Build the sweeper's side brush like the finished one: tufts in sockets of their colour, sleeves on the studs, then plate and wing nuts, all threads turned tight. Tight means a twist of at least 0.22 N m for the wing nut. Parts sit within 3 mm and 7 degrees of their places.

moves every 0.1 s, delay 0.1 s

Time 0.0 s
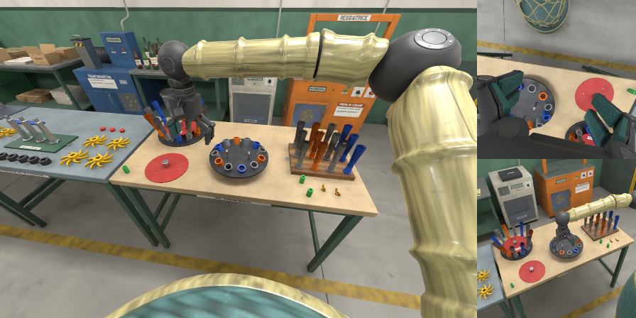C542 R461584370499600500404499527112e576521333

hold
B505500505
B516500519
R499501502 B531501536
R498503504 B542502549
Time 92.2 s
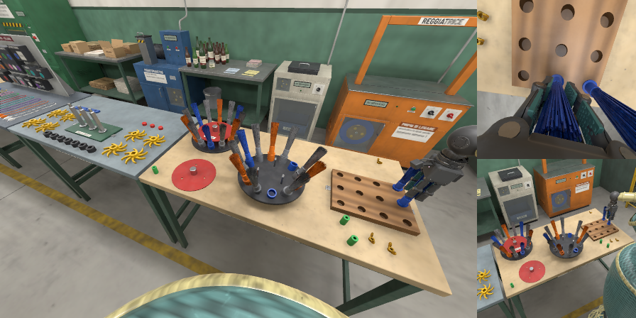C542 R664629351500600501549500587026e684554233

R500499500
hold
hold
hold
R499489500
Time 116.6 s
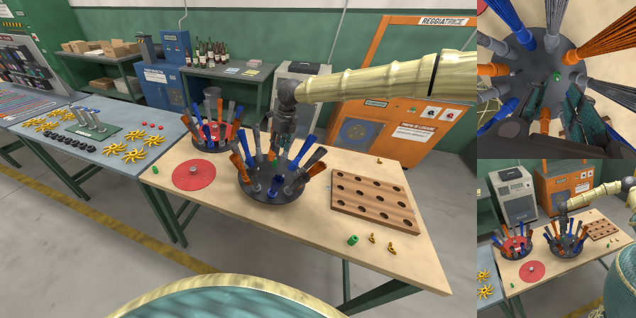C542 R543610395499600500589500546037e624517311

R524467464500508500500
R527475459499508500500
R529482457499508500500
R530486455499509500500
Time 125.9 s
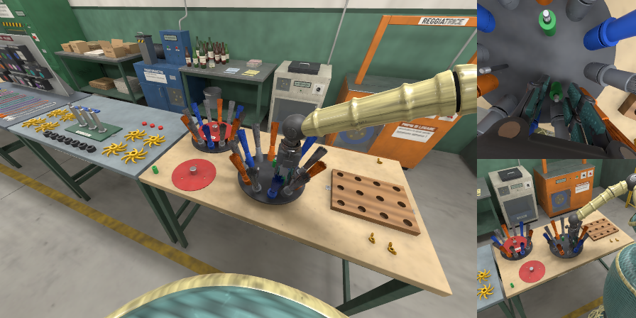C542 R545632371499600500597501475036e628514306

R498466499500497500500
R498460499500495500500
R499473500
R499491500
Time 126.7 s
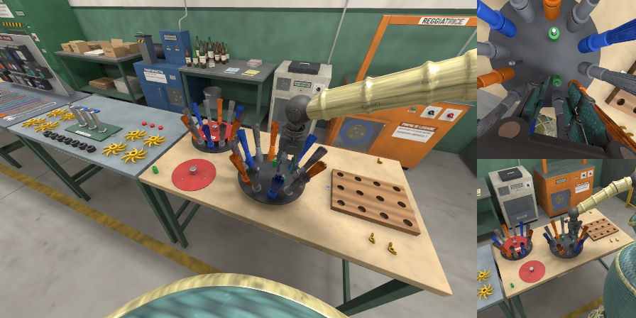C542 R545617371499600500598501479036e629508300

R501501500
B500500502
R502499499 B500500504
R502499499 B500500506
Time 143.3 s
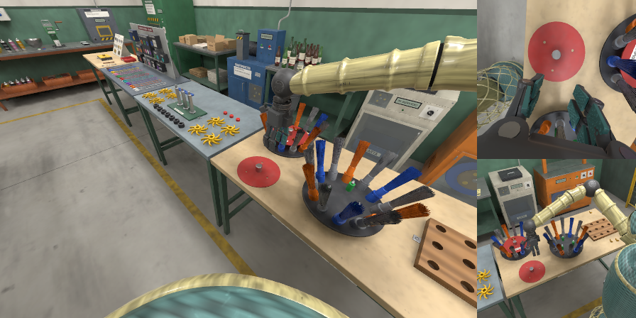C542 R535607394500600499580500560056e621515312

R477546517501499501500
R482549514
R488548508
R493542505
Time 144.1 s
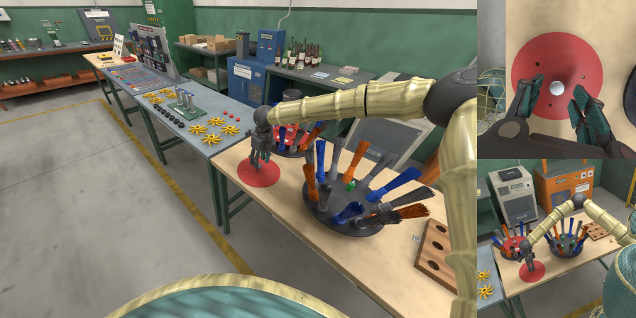C542 R524640402499600500579501561056e607533328

R500500500
hold
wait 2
R500502500500499500500
R500507500
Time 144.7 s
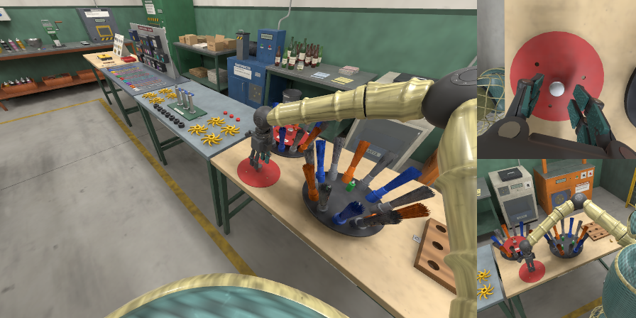C542 R524640402499600500579501561056e607533329

R500517500
R500523500500499500460
R500517500500499500460
R500508500500500500460
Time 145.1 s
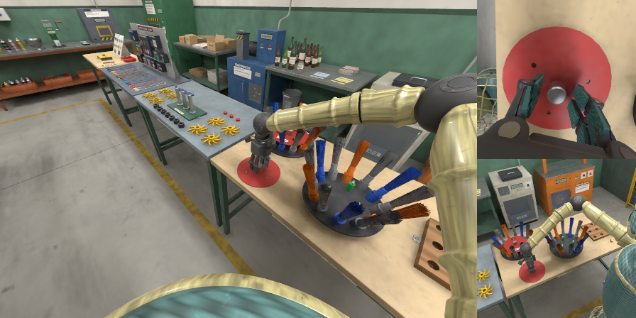C542 R524648402499600500578501562051e607537330

R500501500500500500460
R499500500500500500490
R499500500500500500490
R500500500500500500490
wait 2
R500491500
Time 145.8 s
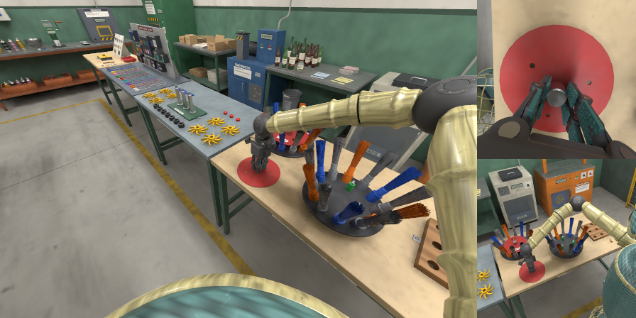C542 R524648402499600500578501562030e607538331

R500480500
R499465499501501500500
R499455497501502500500
R500448494500502500500
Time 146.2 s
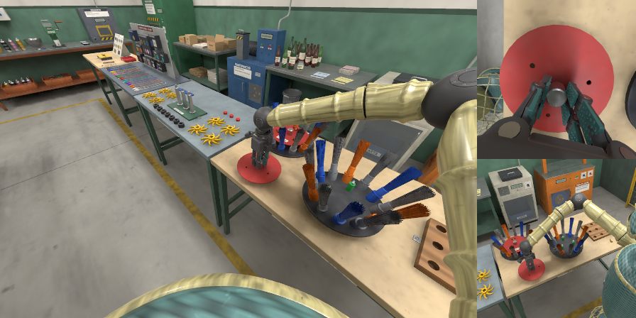C542 R524638402499600500579501561030e608534329

R500447489499502500500
R500447484500503499500
R500448478500503499500
R500452471500503500500
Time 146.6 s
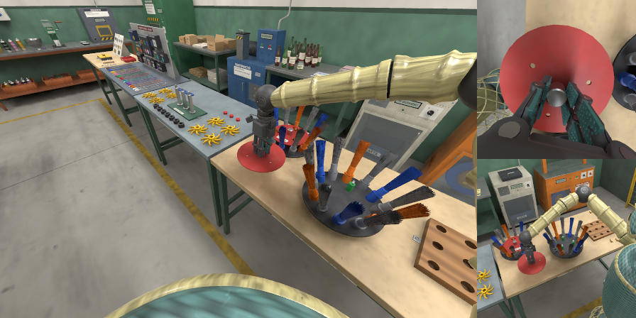C542 R524616396500600500581500558030e610521322

R500457466500503500500
R501463460499503500500
R500468456499504500500
R500473452499504500500
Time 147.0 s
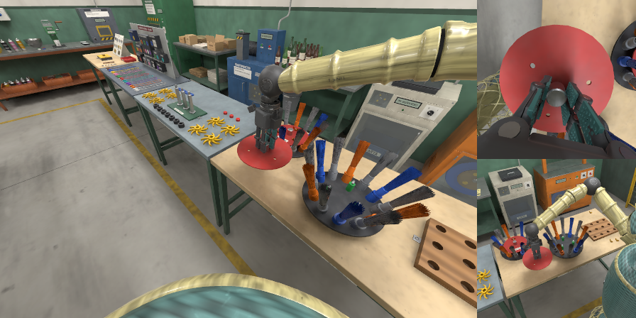C542 R525599380500600500584500554030e616509311

R500477449499504500500
R502482448500504500500
R504485447500504500500
R507486447499503500500
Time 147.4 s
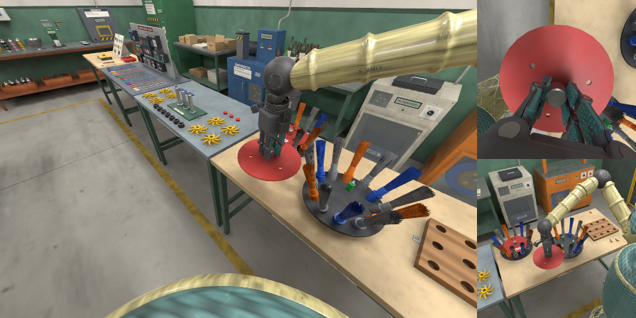C542 R526590359500600501587500549030e623499298

R512485449499503500500
R521485455499504500500
R531486461499504500500
R541488472499504500500
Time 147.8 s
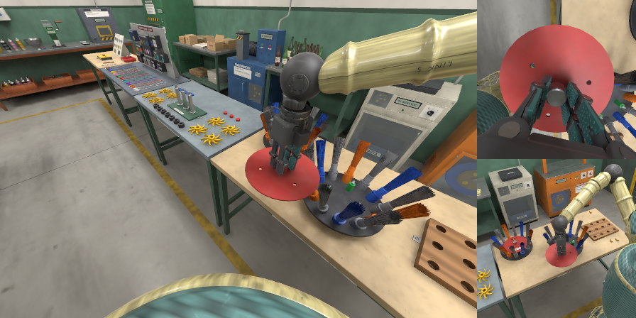C542 R534584338500600501590500544030e633493282

R548489485499504500500
R551492498499504500500
R552494508499504500500
R552496515500504500500
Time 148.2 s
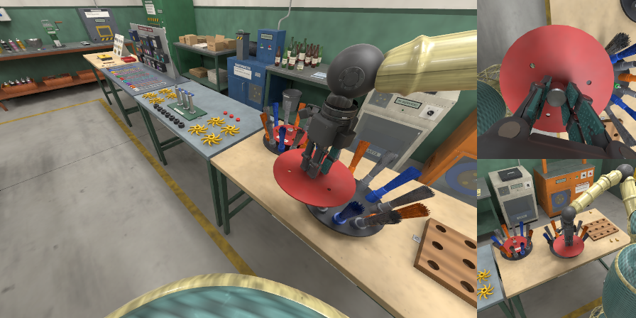C542 R554580333499600500592501539030e648498265

R551498519500504499500
R551502520500504499500e521521486
R550507521500504499500
R548516521500504500500
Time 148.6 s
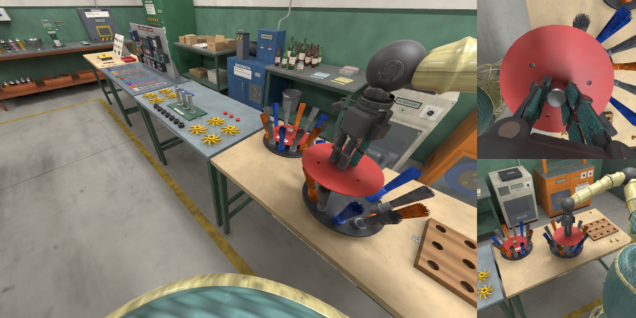C542 R577580342499600500594501533030e659507256

R545523519500504500500
R539531516500503499500
R533538514500503499500
R524545511500503499500
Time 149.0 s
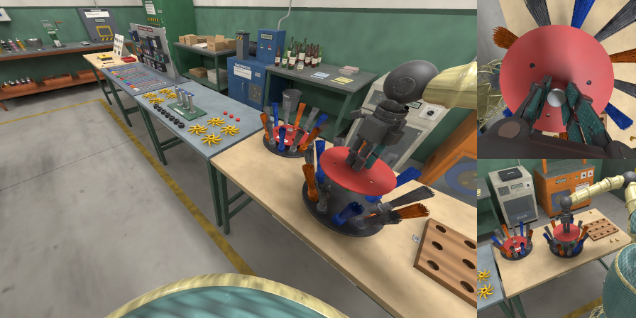C542 R595592349499600499596501528030e666516253

R517549507501503500500
R510547504501502500500
R505541502500502500500
R501531501e503513509
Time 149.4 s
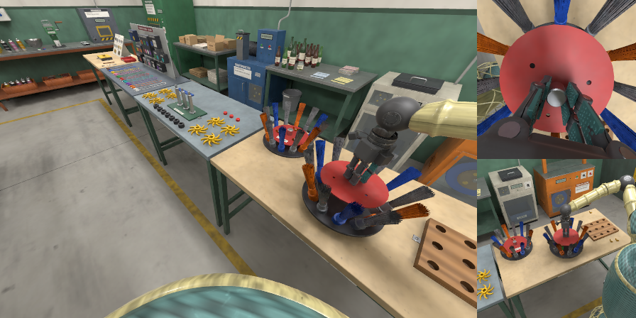C542 R602612352499600500597501525030e669524256

R500521500
R500510499
hold
R499498500
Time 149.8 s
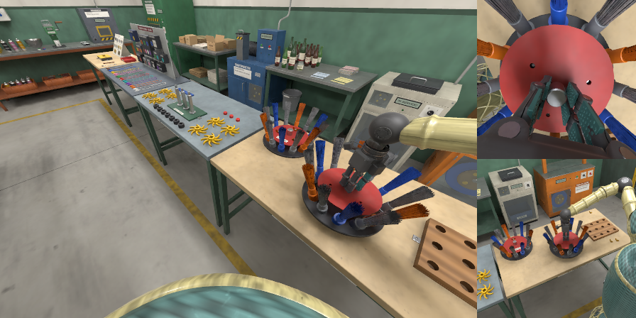C542 R602621353499600500597501524030e670528259

hold
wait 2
R499498499
hold
hold
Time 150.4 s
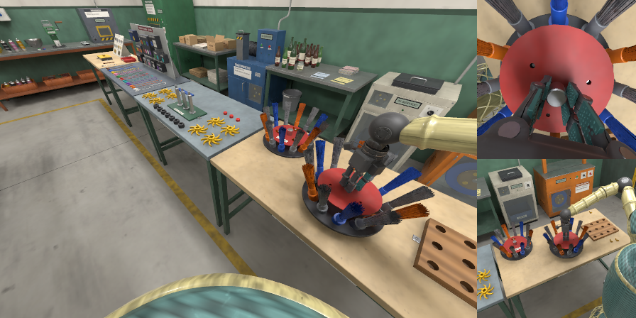C542 R602621352499600500597501524030e670528259

hold
R499499500
R499501500
R499502500
R499503500
R499504500
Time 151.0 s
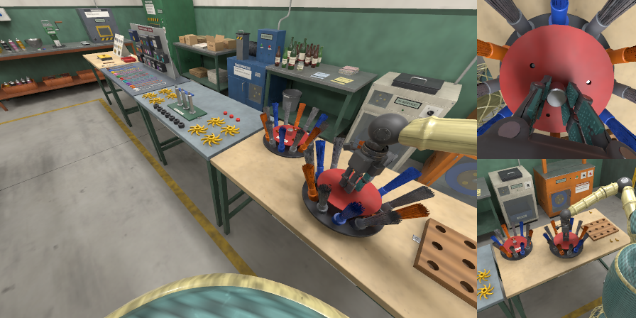C542 R602622353499600500597501524030e670528259

R499505499
hold
hold
R499498500
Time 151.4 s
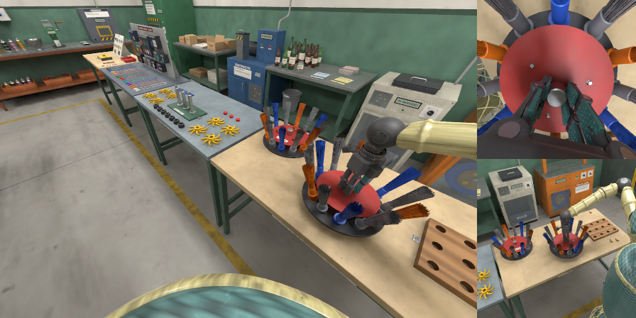C542 R602624352499600500597501524030e670529260

hold
hold
R500500500
R500502501
R500503501
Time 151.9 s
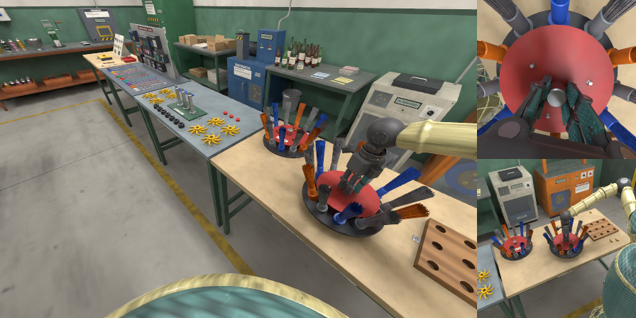C542 R602625353499600500597501524030e670529260

R499503500
hold
hold
hold
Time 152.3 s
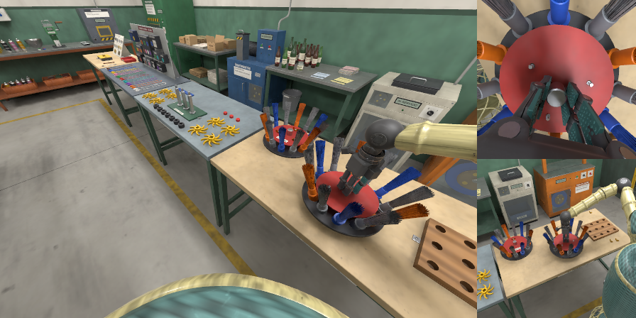C542 R602626353499600500597501524030e670530260

R500502500500500499520
hold
hold
hold
R499498499
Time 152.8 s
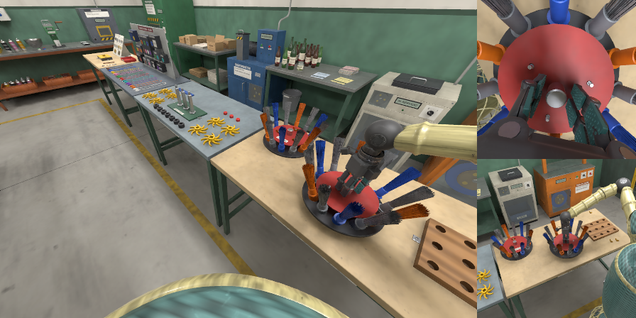C542 R602626353500600500597500524050e670530261

R499490500
R499481500
R499470500
R499460500
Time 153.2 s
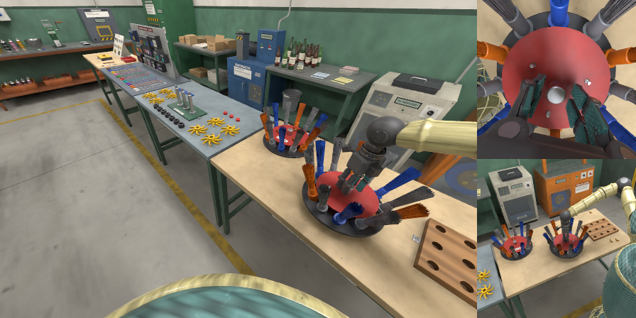C542 R602622353500600500597500524050e670528259

R500453500
R499451500
R499454500e498489490
R499460500e498491492
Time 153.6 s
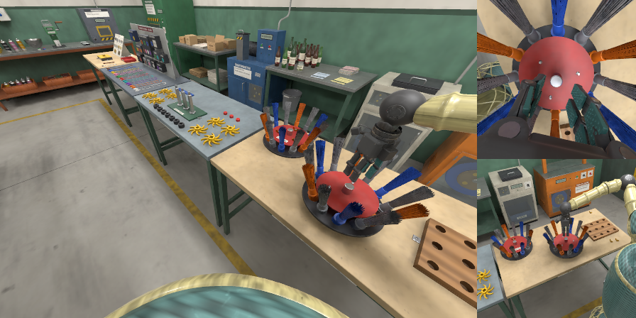C542 R602603353500600500597500524050e668521254

R500471500
R499480501
R499491501
R500498500
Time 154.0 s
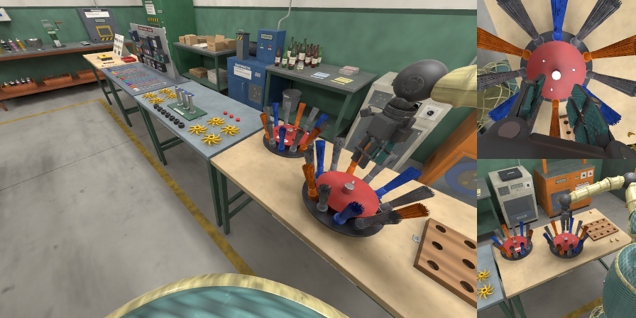C542 R602589353500600500597500524050e667518252

hold
R500500500
B500500499
B500500492
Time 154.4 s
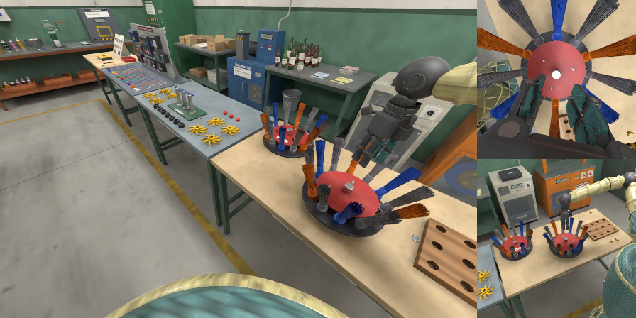C542 R602589353500600500597500524050e667517252

B500500479
B500500463
R501499498 B500500449
R501499498 B500500440
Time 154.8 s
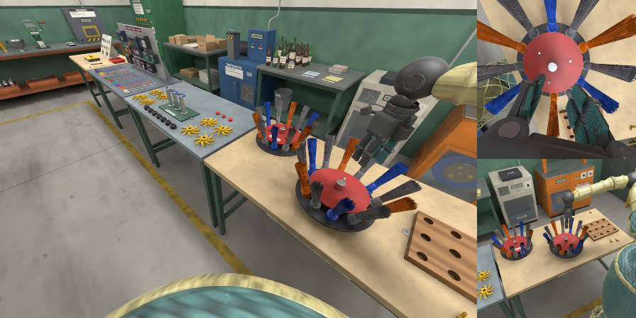C542 R602589353500600500597500524050e667517252

B500500434
R500500499 B500500430
B500500431
B500500435
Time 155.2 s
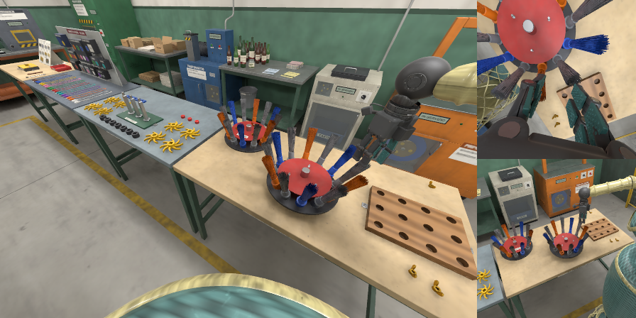C542 R602589352500600500597500524050e667518251

B500500443
R498499501500500500500 B500500454
B500500468
R498500501 B500500484
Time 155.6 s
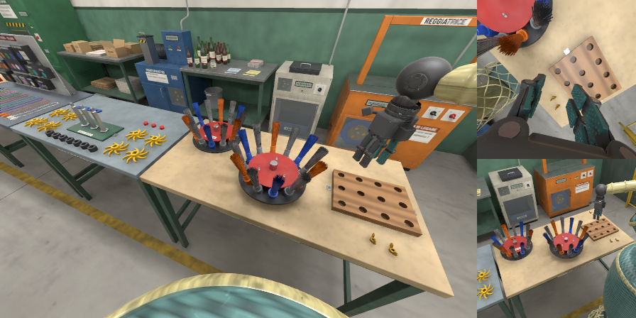C542 R602589352500600500597500524050e667518251

R497501502
hold
hold
hold
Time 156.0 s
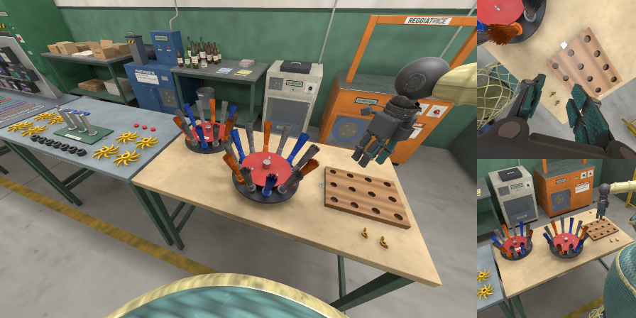C542 R602589353500600500597500524050e667518251

R500499500
hold
hold
hold
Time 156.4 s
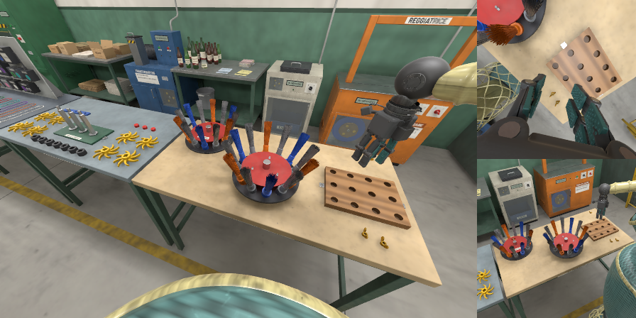C542 R602589353500600500597500524050e667517252

hold
R501507495500502500500
R503516490500504500500
R506527485500506500500
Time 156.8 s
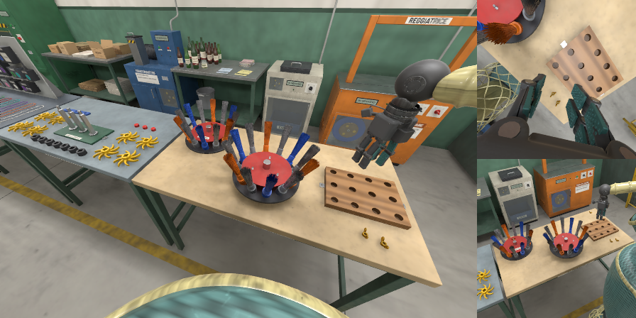C542 R603591351500600500598500522050e668518251

R507537481500510500494
R508545478500513500500
R509547477500515500486
R509547475500516500500
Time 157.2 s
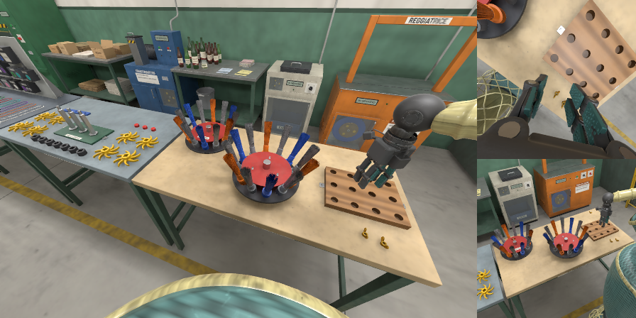C542 R606608343500600500600500506041e672524246

R509547474500516500500e513525484
R510546473500516500500
R510545472500515500500
R509542474500513500500
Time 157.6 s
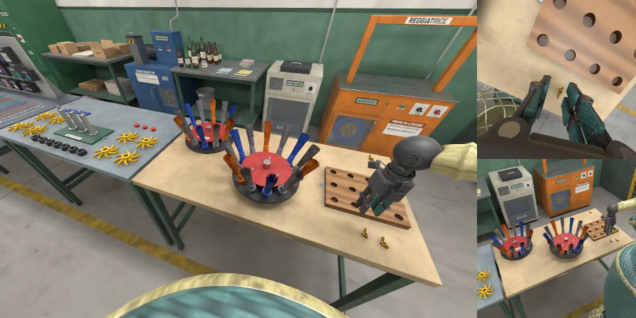C542 R611629331500600500598500481032e678535239

R508536477500510500500
R506527484500507500500
R503518491500504500500
R501509496
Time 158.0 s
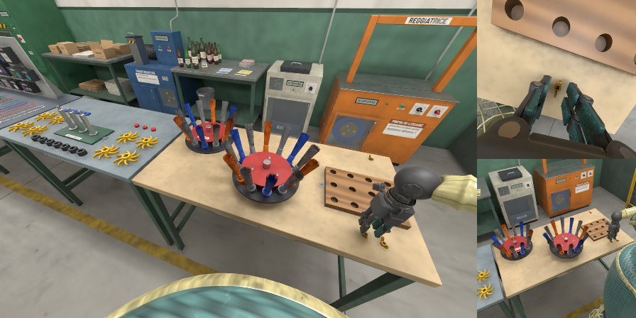C542 R614643323499600500595501468032e681543232

hold
hold
hold
hold
R499503501
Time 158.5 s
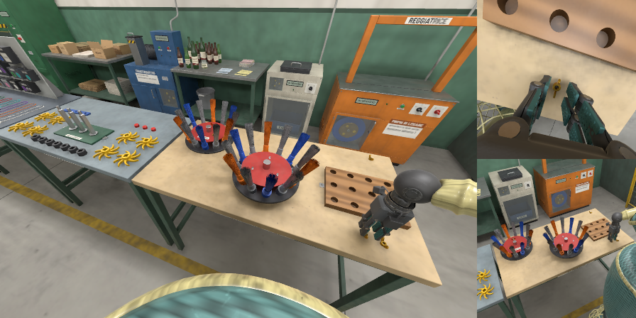C542 R615645322499600500595501467032e682545231

R499507501
R500514500
R500518500
R500513500
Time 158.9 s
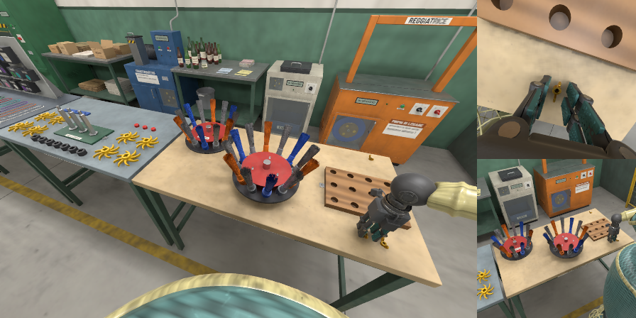C542 R615649322499600500595500467032e682545233

hold
hold
R499499499500500500468
hold
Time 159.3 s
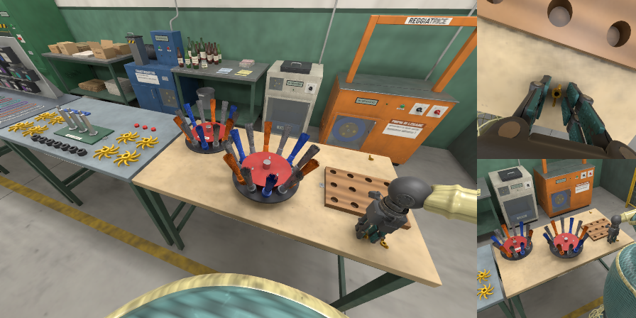C542 R615652323499600500595501467031e682546234

hold
hold
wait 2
R499491500
R499480500e499498494
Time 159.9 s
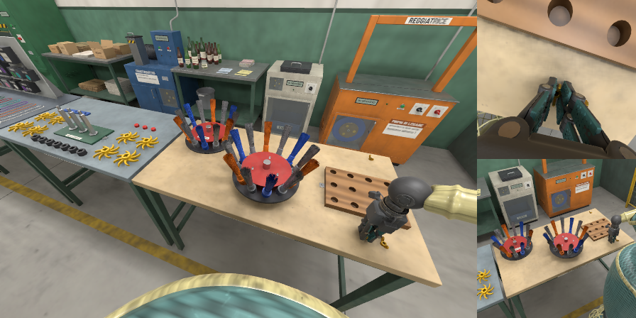C542 R615652322499600500595501467012e682546234

R499469500e500496489
R498460501500499499500e499492489
R497453502500498499500
R496450502499498500500
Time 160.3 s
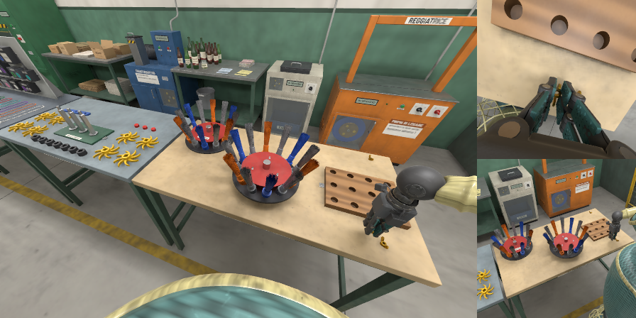C542 R614639323500600501595500468012e682544230

R493449504499498500500
R491449506500497500500
R487450508500497500500
R482452510499497500500
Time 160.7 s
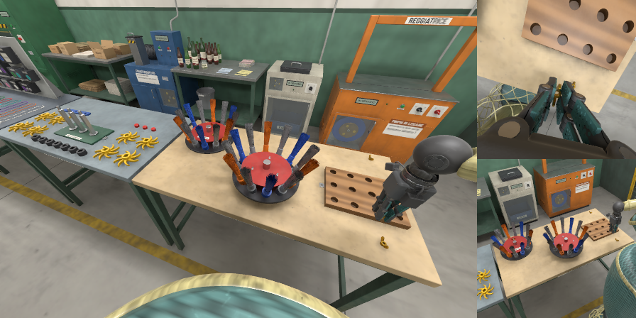C542 R612617324500600501596500471012e680536227

R475457514499497500500
R469464519500497500500e484470527
R463475523500497500500
R459485525500497501500
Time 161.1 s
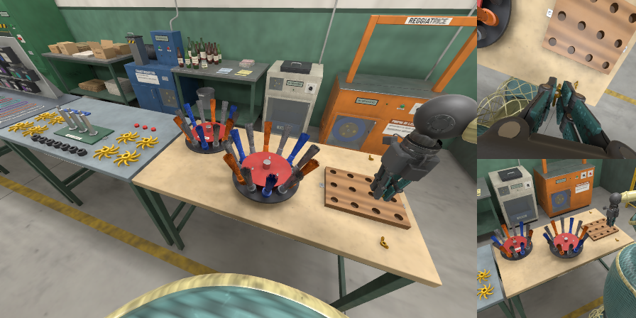C542 R602598330500600500597500476012e674523235

R456491527500497501500
R455493527500497500500
R454494527501497500500
R454496527501497501500e472484544
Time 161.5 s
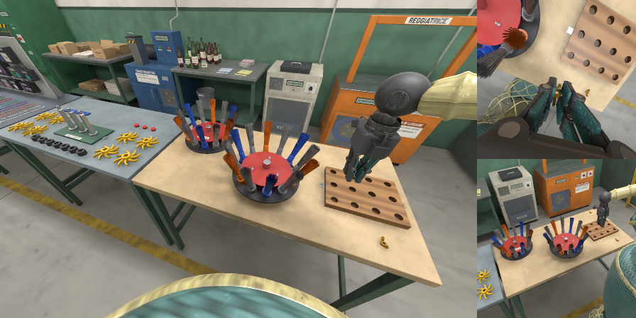C542 R583592341500600499598499480012e662510254

R455497528501497501500e471488543
R455499528501497501500e469489542
R455502527500497501500e468492541
R457506526500497500500e468495541
